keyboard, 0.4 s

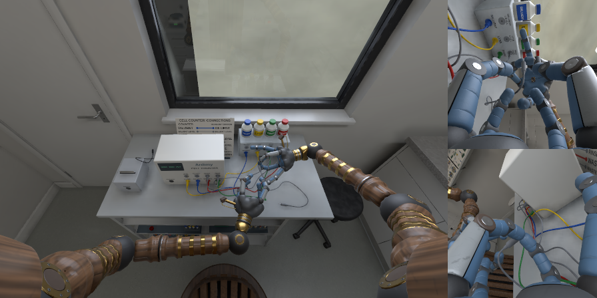R 175 756 524, -97 22 -14, 22 97 3, 0, tips 0 -8 163, 114 0 177, 0 7 163, -114 0 177. L 145 754 425, 33 5 94, -58 -77 25, 52, tips 0 37 178, 35 0 178, 0 -35 178, -34 0 178. Base. Head 0 50. Camera 1755, 0 77 64, 100 0 0

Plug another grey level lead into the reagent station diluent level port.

L> d9 r6 w23 k2 j11 x4 thumb 0 2 2 index 5 0 3 middle 0 -5 3 ring -6 0 2
